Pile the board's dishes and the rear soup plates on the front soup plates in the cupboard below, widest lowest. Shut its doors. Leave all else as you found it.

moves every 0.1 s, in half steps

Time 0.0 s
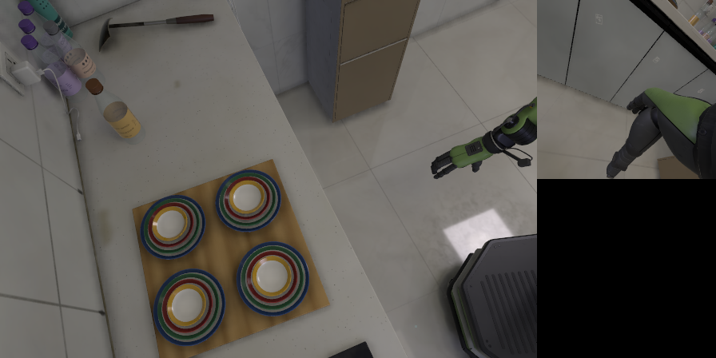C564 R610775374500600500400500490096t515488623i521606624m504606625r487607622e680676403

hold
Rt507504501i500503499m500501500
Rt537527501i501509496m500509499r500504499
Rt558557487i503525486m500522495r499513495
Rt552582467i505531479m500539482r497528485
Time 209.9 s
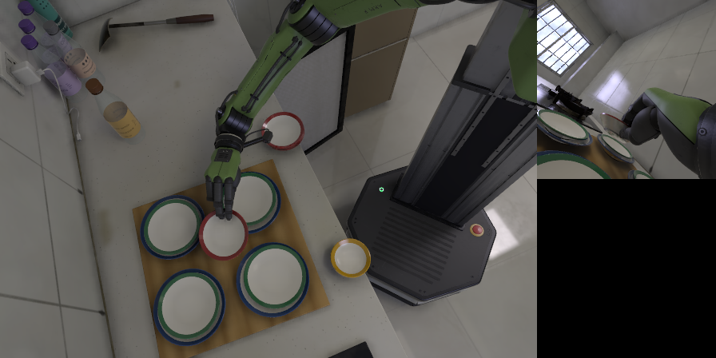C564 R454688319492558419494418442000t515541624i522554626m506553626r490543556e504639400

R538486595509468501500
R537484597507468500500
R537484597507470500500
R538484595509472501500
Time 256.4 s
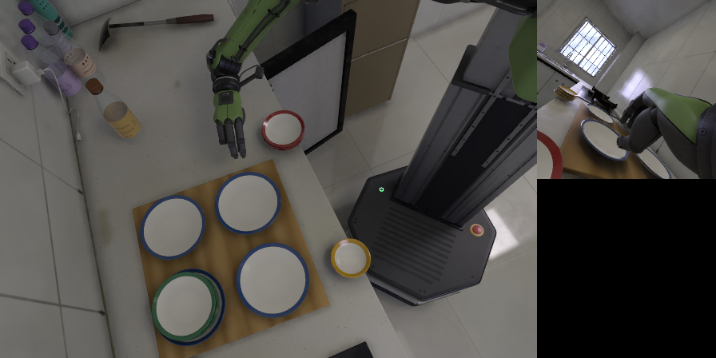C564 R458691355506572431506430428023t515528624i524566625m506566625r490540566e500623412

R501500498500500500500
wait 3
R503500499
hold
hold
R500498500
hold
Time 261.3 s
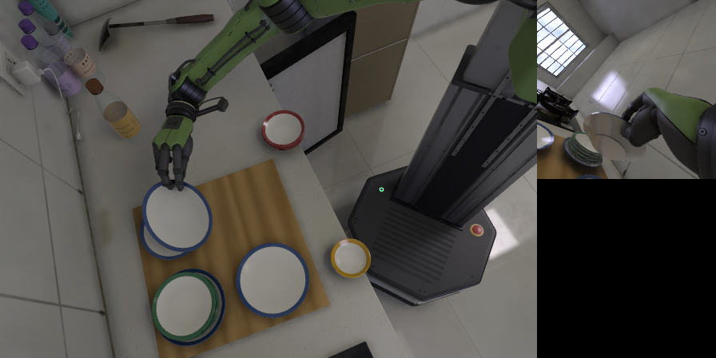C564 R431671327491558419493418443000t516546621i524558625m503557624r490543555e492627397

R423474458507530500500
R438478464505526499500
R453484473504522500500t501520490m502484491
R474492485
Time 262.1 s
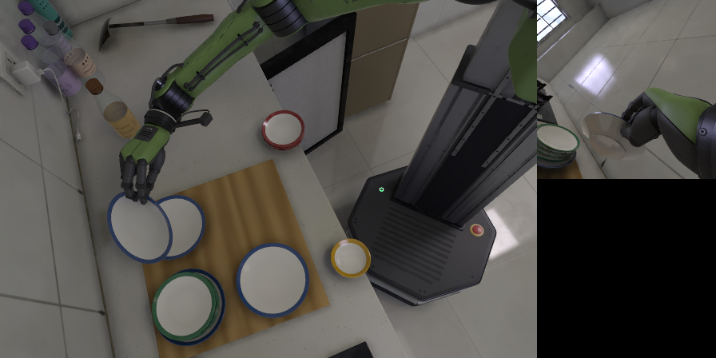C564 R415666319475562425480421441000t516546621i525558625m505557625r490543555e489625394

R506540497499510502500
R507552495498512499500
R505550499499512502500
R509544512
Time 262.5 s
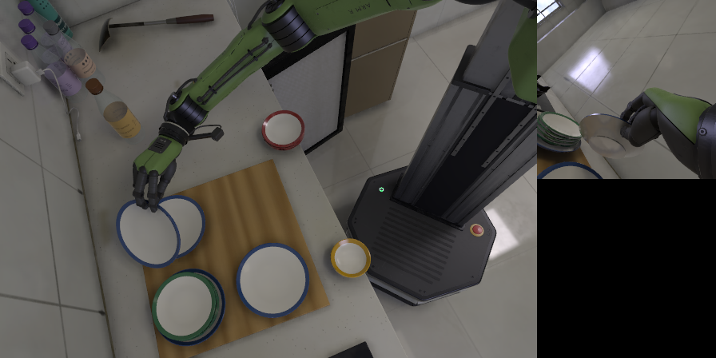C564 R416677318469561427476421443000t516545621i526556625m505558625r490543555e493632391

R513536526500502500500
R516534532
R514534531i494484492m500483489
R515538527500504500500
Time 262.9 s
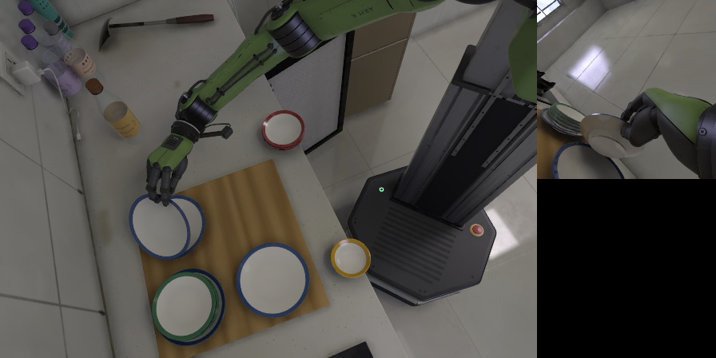C564 R419685325469562428475421443000t515545621i524557625m503557625r490543555e495636390

R515540522
R514542520499506502500m503482489
R513542517499508502500
R511540509500508500500t502521490m503484490
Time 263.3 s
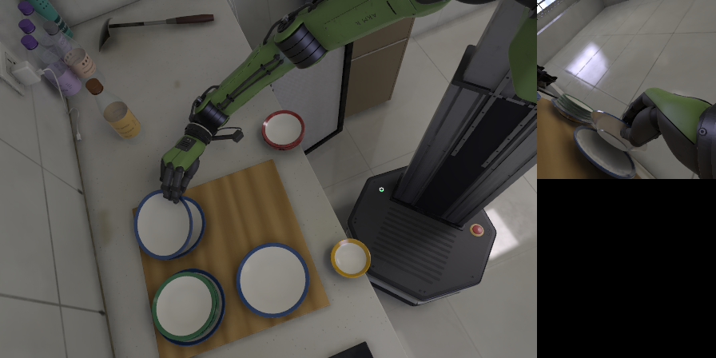C564 R422694329465561429473421445000t516543622i522556624m507555623r490543555e498640387

R508536502500510500500t501522489m499487492
R505532499500510500500
R504528498500508500500t501518492i498488495m500490495
R504516498t500507498i500496499m498496498
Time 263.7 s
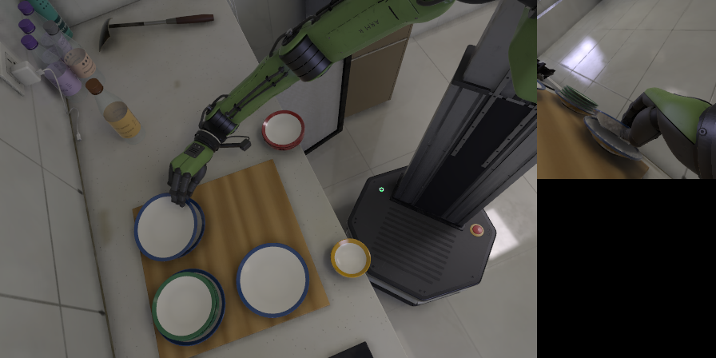C564 R423700329461561431470421447000t515542622i522555624m508555623r490543555e500644382

R501504498t500500499i500502500m498500500
Rt500499499i500503500m498502500
Rt500499499i500504500m499503500
Ri500502501
Ri500499500m500501500
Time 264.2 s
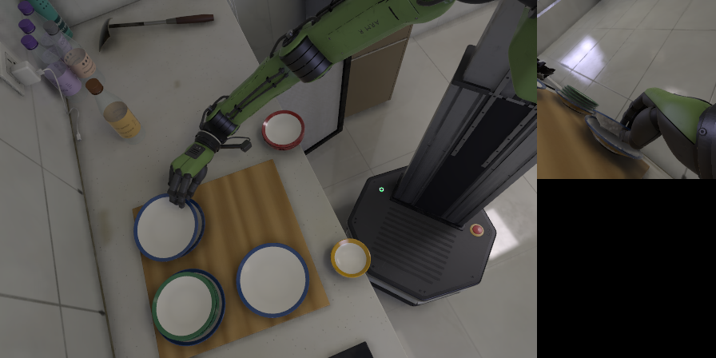C564 R423701329461561431470421447005t515538623i522559625m506558624r490543555e500644382

hold
Rt501502500
hold
Rt501503499
R502500501t500497499i500504500m500504500r500500501
R504498509500498500500t500493500i501507501m500506501r500499505
R506494517500496500500t500490501i501507501m500506501r500499506
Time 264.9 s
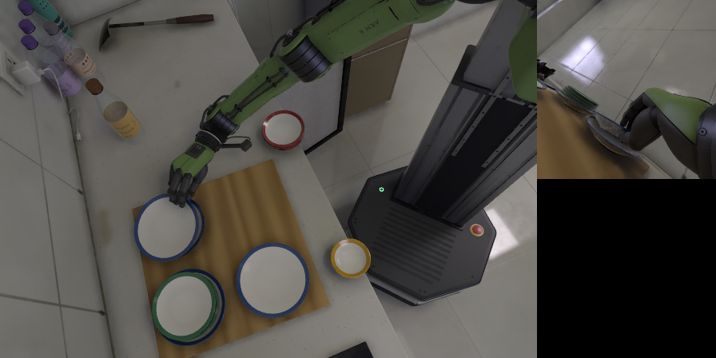C564 R423701330461561431470421447011t516534623i522560624m506561624r490543557e500644382

R508492523503494499500t500491501i501505501m500504501r500499505
R508486526504492498500t500494501r500499505
R503468527509486496500t499497501m500502501r500499504
R501450522512480495500t500501501r500499504
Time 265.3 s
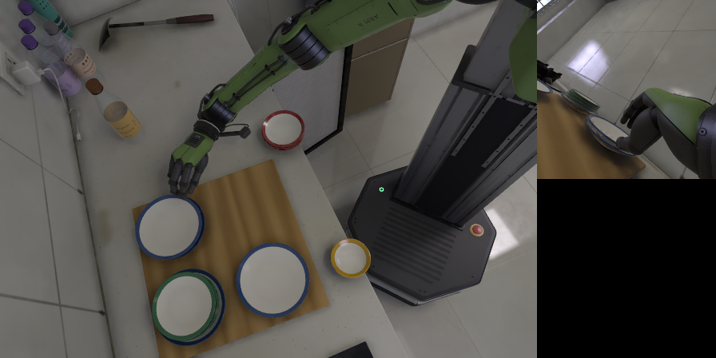C564 R425697335467564431473423442025t515525624i523565625m506565625r490541564e499640389

R525448501512474495500
R556458479509468496500
R577478461506468497500
R587494453503474499500
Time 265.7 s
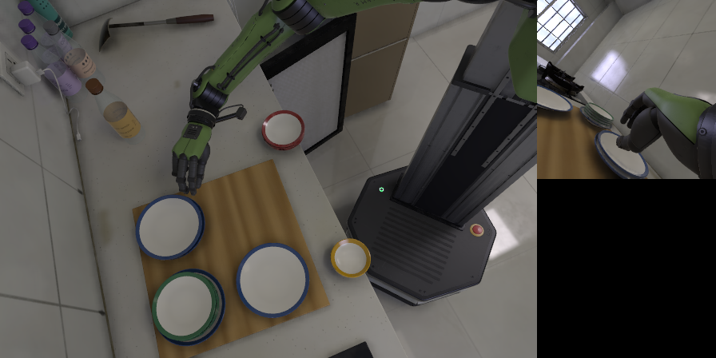C564 R435689332484570431484429432023t515527625i523565625m506566625r490541566e498631402

R591502451500478500500
R592502452500482500500
R592500452503484499500
R592500452503488499500
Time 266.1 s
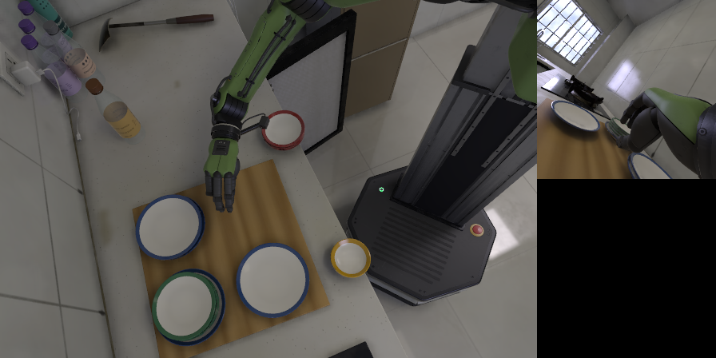C564 R453690322493571430493429430023t515527625i523565625m506566625r490541566e501629407

R591502453
R588502456
R571500465
R552498474501502498500
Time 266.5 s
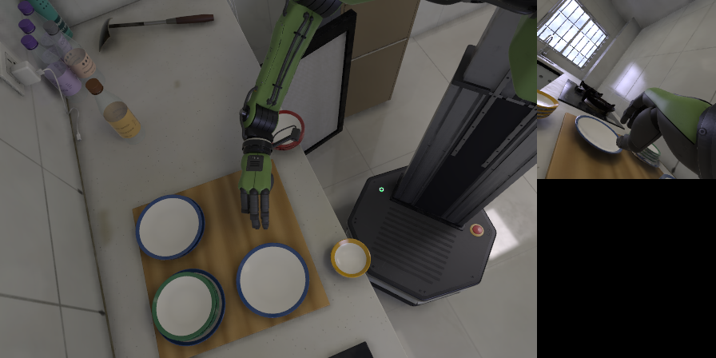C564 R473691312495571430495430429023t515527625i523565625m506566625r490541566e507632411

R527498485
R509500496500500500500
hold
hold
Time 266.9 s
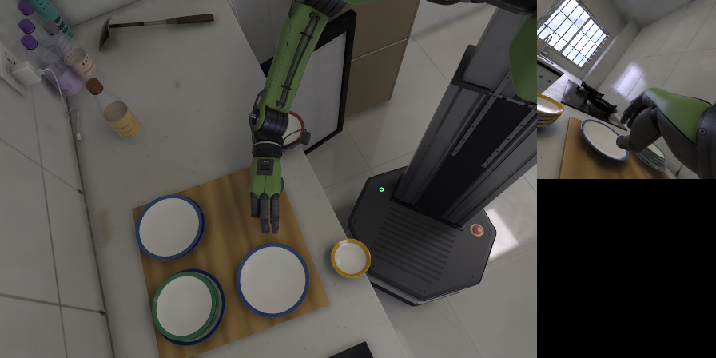C564 R477691310495572431495430428023t515527625i523565625m506566625r490541566e509633412

R500498500
R501502498500502500500t500502500
R509518492497510501500i500499500m500499500
R517538482497520501500
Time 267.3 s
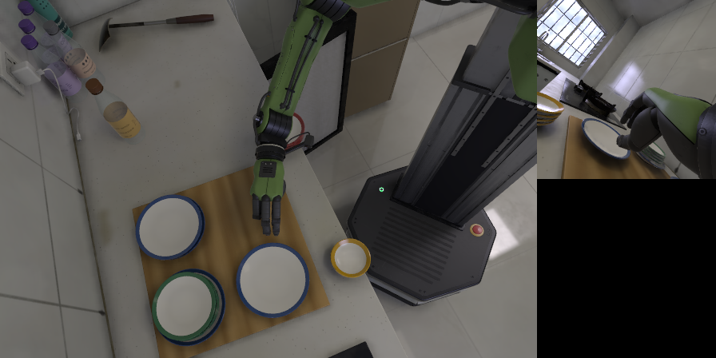C564 R478693309492571430491430430021t516529625i523565625m506565625r490541566e511635411

R523550476497526501500
R522554474497524501500
R516548479497520501500
R509538484497514501500
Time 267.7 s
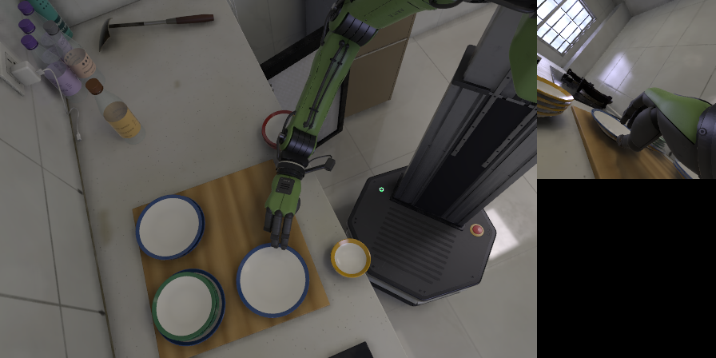C564 R482704304480569431481428433020t516529625i523564625m506565625r490541566e525648406

R504524486500510500500
R500514484500508500500
R498506480500506500500
R498504480500506500500t499504500i500497500m500496500
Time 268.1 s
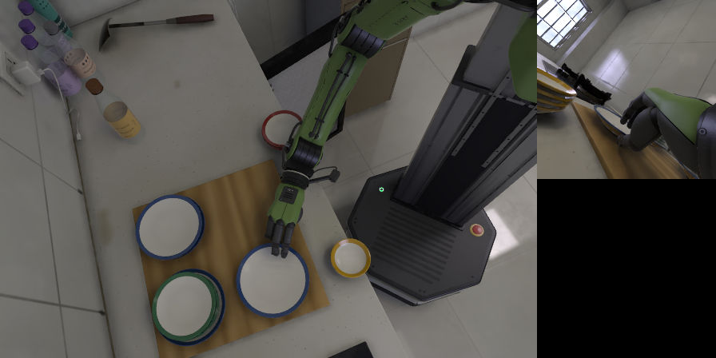C564 R481707301476569432477428435020t516529625i523564625m506565625r490541566e529653401

R501504491t500505499i500499500m500498500
R502506504t501515495i499494498m500494497r500500498
Rt502523491i499491496m500491495r500500497
Ri499492497m500492496
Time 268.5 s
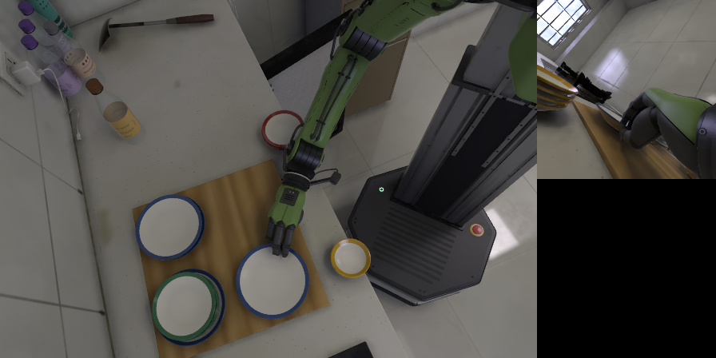C564 R482708300476569432476428435001t516542621i523558623m506558623r490541564e530654400

Rt501512495i499494498m500494498r500500497
Rt503520490i499489496m499490495r500500497
R500500500t503521489m499489495
Rt503523489i498488496m499489495r500500497
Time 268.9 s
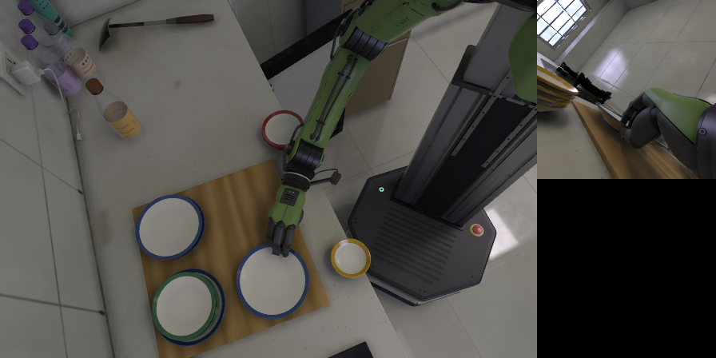C564 R482708300476569432476428435000t516543621i523557623m505557622r490541561e530654400

hold
Rt503524488i498488496m500488495r500501497
Ri499487495m500487495
Rm500487494r500501498
hold
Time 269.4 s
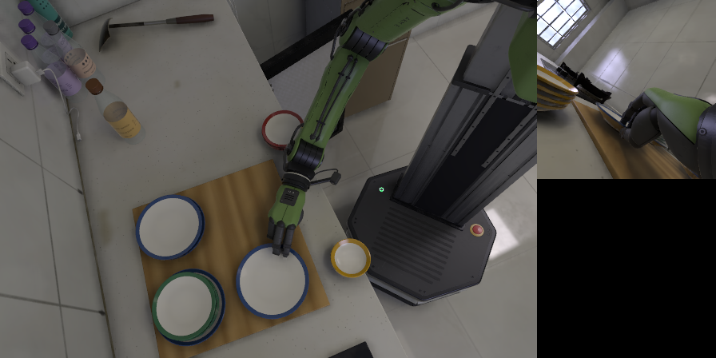C564 R481708300476569432477428435000t516542622i524556624m506557623r490542557e530654400

Rt503526487r500501499
hold
R499500502
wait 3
R500476500496494502500
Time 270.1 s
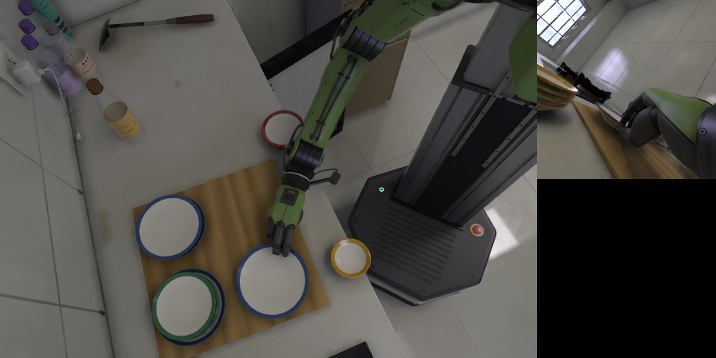C564 R481708300476569432477427435000t516542622i524556624m506557623r490543556e530654400

R497454501491488504500
R495436501486482504500
R493426500486478504500i497486494r500501499
R489416496485474503500
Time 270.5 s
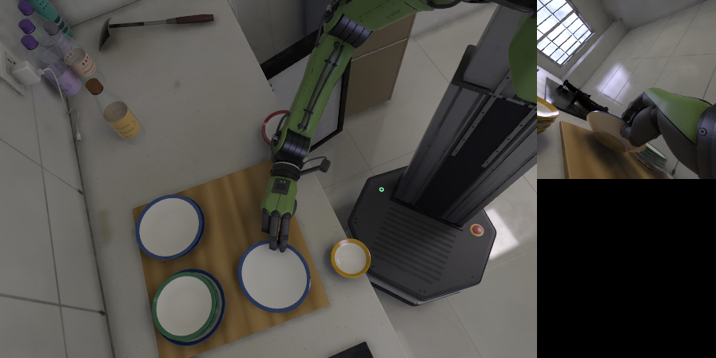C564 R480693300484561423488421440000t517545621i524558625m506557624r490543556e522648404

R481410494482472503500t502522488i496484493m499486492
R469410494483470502500
R456416500486472501500t502520490m499484491
R435438513491480499500
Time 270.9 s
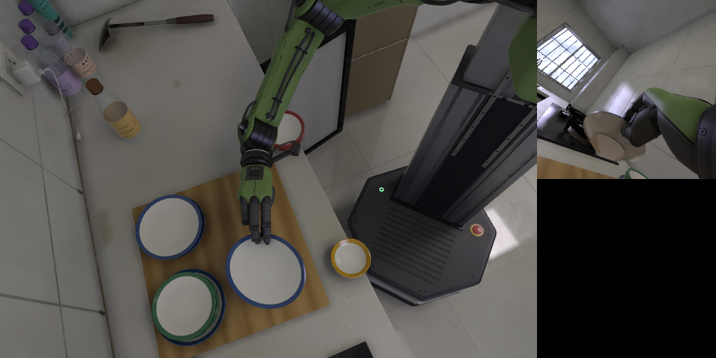C564 R475676299500553415500415447000t516546620i522559625m504558625r490544555e507638405

R415460523497490501500
R405474529502500501500
R401480531504506500500
R403484532507512500500
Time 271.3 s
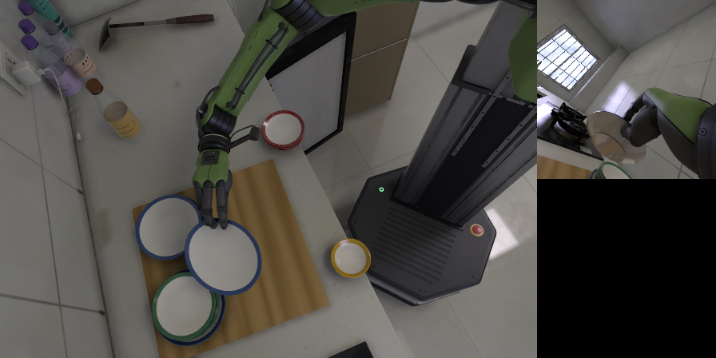C564 R452669306501555416501416445000t516545621i522559625m501556624r490544555e497630401

R403486532506516501500
R403486532504520500500t501520490i499482492m504486491
R403486532504524500500
R406486531507526500500
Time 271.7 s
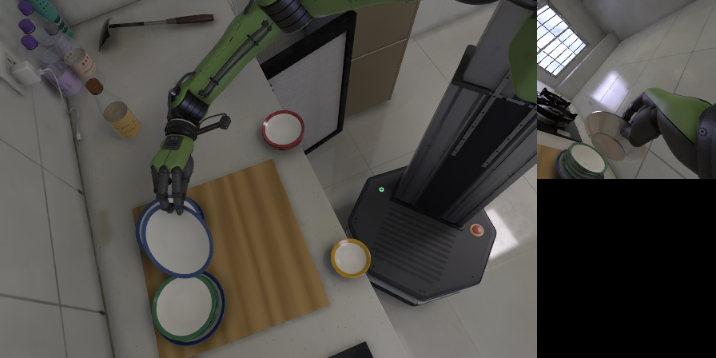C564 R434666312491558419493419442000t517545621i523559625m503556624r490544555e491626397

R411486530507526500500
R427488523504524500500
R446490518503520499500
R470494508
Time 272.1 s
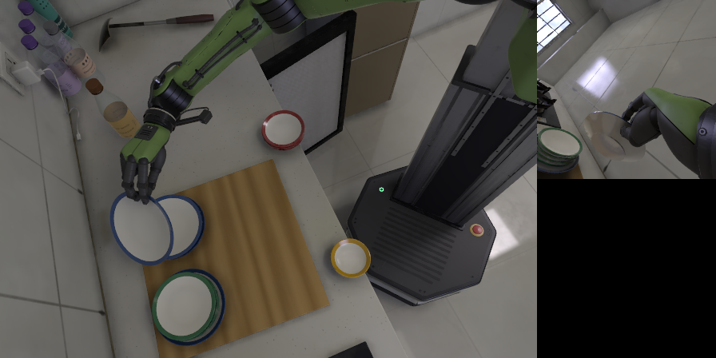C564 R416664318478562425482422441000t517545621i524558625m504556624r490544555e489624395

Rt499519490i496482491
hold
R501500498499500502500
hold
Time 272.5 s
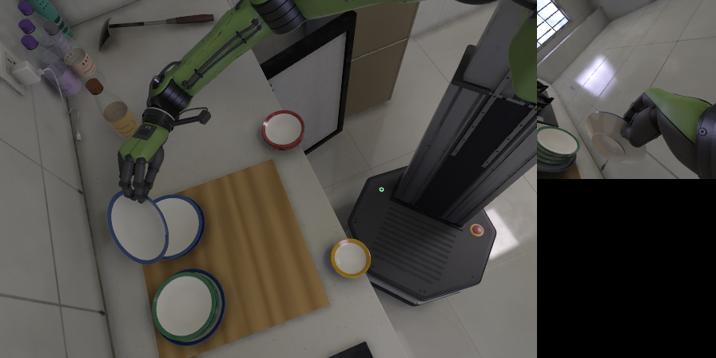C564 R416664318477562425482421441000t516545621i521558625m503556624r490544555e488624395

R500498500
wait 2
R498518496498508499500
R494540494498516499500t499519491i499482492
R494552494499518502500
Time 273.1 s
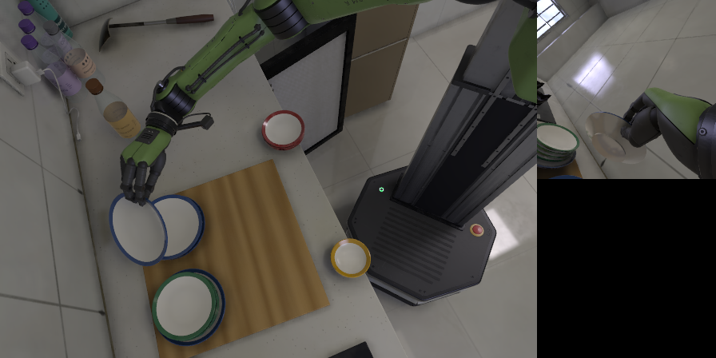C564 R415667318475562425479421442000t516545621i521558625m503556624r490544555e490627393

R497550498499516502500
R506544510
R513536526500502500500
R516534532
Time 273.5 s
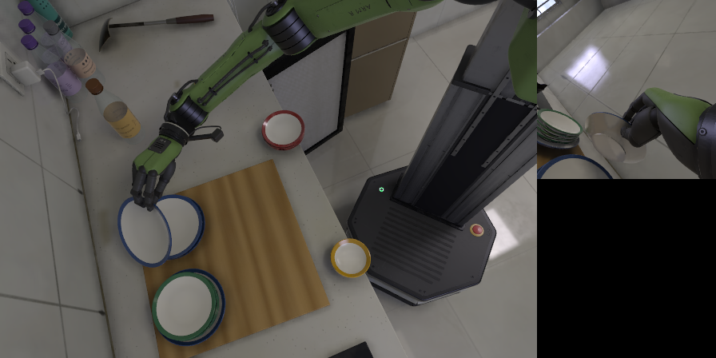C564 R415677319468561428475421444000t516545621i522558625m503556624r490544555e493633390

R516536532
R515538527500502500500
R515538522500504500500t498518491m502485490
R514542520500506500500
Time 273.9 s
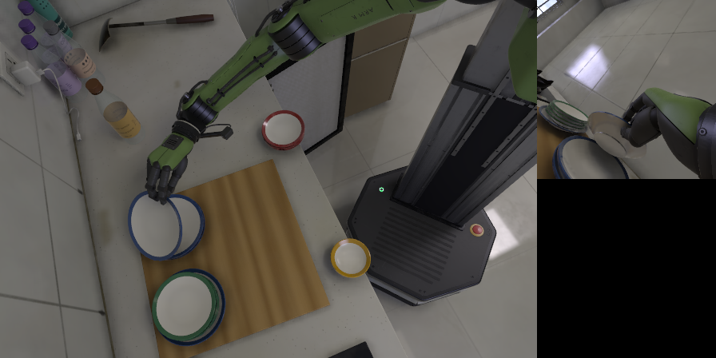C564 R418685325468562428474421444000t516544621i522558625m503556624r490544555e495637389

R513542514500508500500
R511540509500508500500t499520490m504484490
R509536505500508500500
R504532500500508500500m503486492
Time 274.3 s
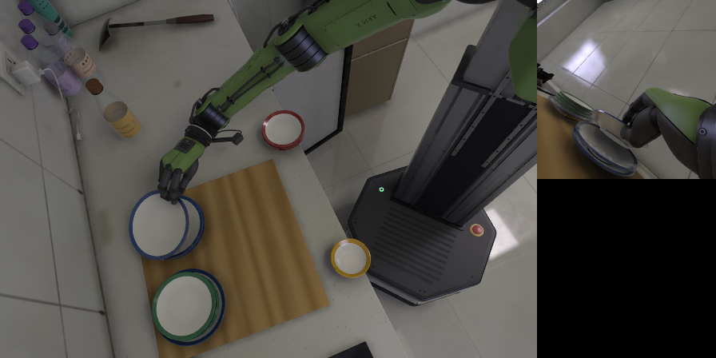C564 R420695329463561430471421446000t515542622i522556624m505554623r490544555e498641385

R505528496500508500500t499517493i499489495m500491495
R502516497t499507498i500497499m499497499
R501506498t500500499i500502500m499501500
Rt500500499i500503500m499502500
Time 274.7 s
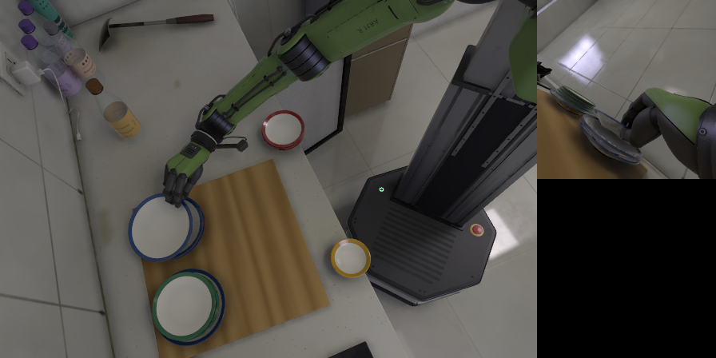C564 R421699328461561431469421447000t515540623i522555624m506555623r490544555e499643382

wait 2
Ri500499500m499500500
hold
Rt500503499
hold
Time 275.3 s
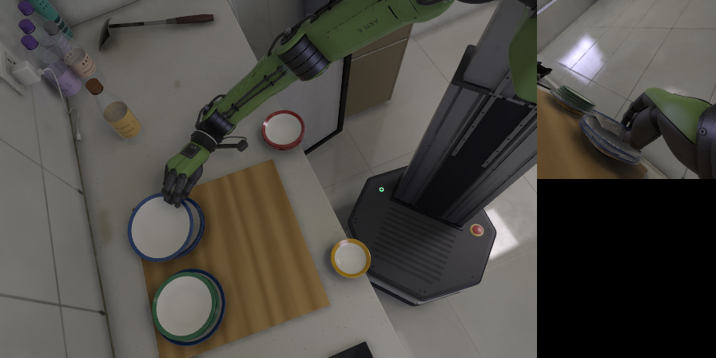C564 R421699328461561432469421447002t514539622i522557624m504557623r490544555e499643382

Rt501503499
R502498501t501497500i500505501m500505501r500500501
R504496509500498500500t501493501i501507501m501509501r500498505
R508494518500496500500t500490502i501507502m502508502r500499505
R509492524503494499500t500490502i501505501r500499505
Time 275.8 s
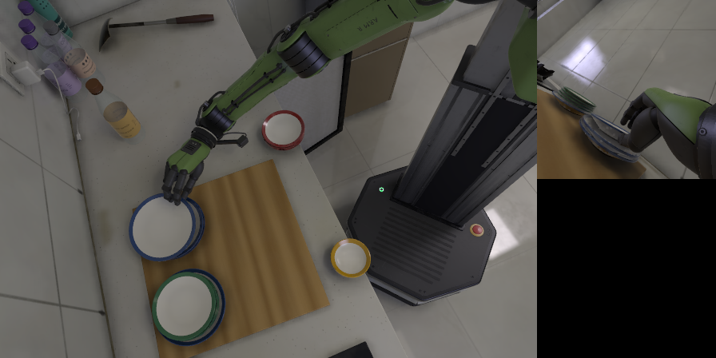C564 R422698331463562431470421446019t515530624i523563625m505565624r490542560e499643383

R508486526505490499500t500492501r500499505
R503464527509486496500i501502500r500499505
R497442517513482494500t500499500i501501500r500498504
R507442476513482494500t500502500
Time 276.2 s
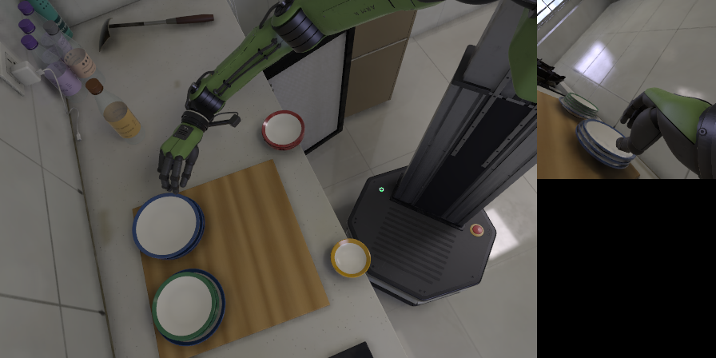C564 R422690335472568432474427437026t515525624i524566625m506565625r490540565e497636394

R521454431512486495500t500503500
R531470405511494497500
R535480398509502496500
R537486399506510497500
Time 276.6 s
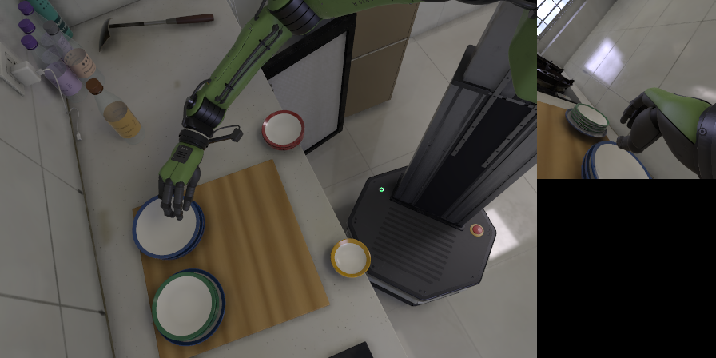C564 R430684315476574437474433431023t515527624i524566625m506565625r490540566e495630399

R535488403506516497500
R534490409505522499500
R532488412505524499500
R533488411506526497500
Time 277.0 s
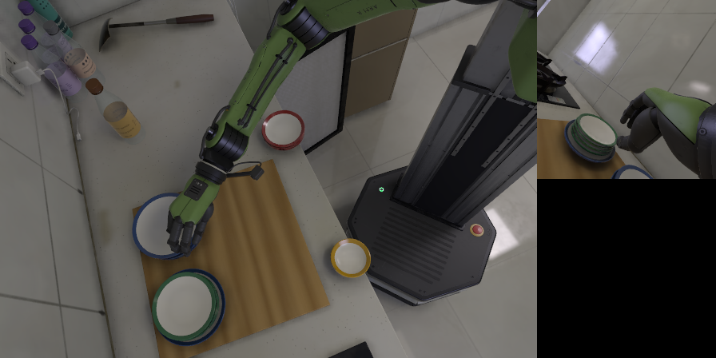C564 R436682298469577444463436433023t515527624i524566625m506565625r490540566e499637396

R533488411505528496500
R534490404505526496500
R535490398506520497500
R536490396507514495500
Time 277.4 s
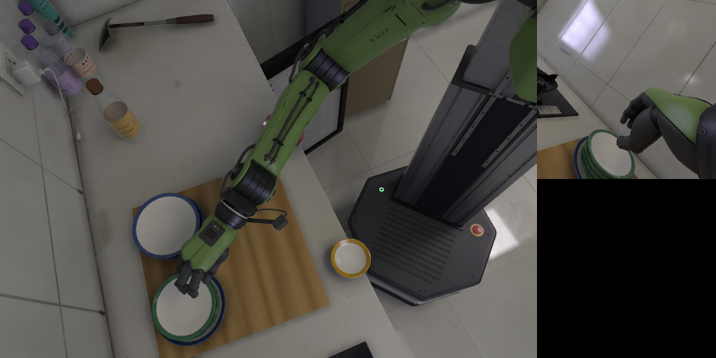C564 R444680275462580454449440439023t515527624i524566625m506565625r490540566e508651380

R536488396507508495500
R536488396506502494500
R536488396506498494500
R536488396505494496500
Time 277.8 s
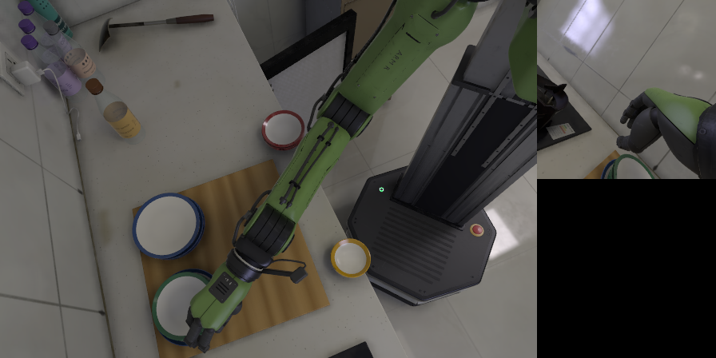C564 R452677252465584459445445436023t515527624i524566625m506565625r490540566e516659355

R535488398505492496500
R534490400506492494500
R533490406506490494500
R529490422505492496500
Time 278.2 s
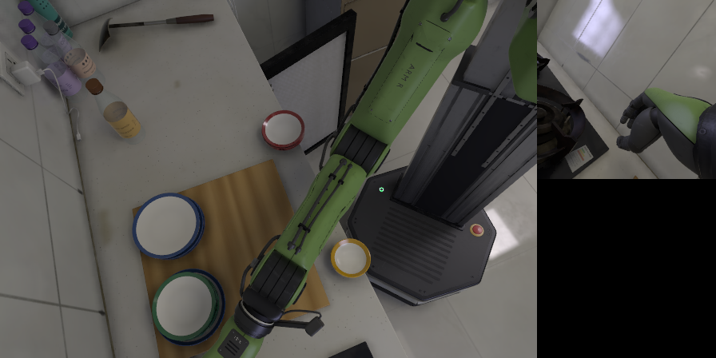C564 R459675232470587460448450431023t515527624i524566625m506565625r490540566e521656334

R522492441504492498500
R512496468
hold
hold
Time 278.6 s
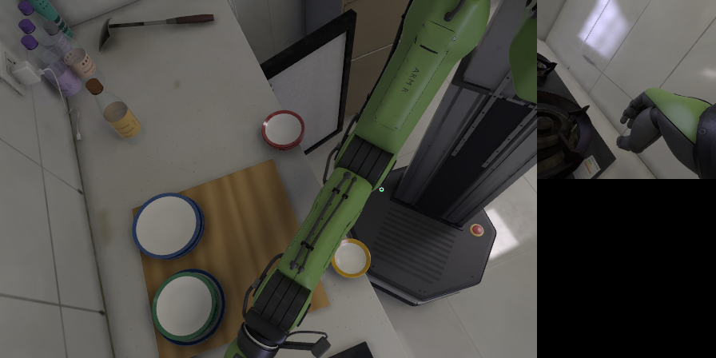C564 R461675226472587461449451429023t515527624i524566625m506565625r490540566e522654326

hold
hold
hold
B501500493
B502500480
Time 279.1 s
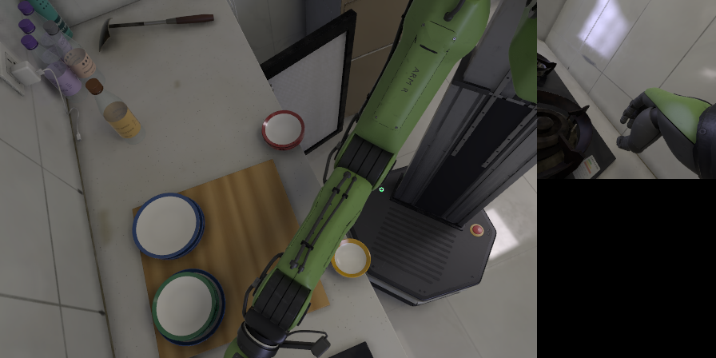C564 R461675226472587461449451429023t515527624i524566625m506565625r490540566e522654326

R499500502 B504500464
R498500503 B506500451
B507500440
R499500502 B507499432
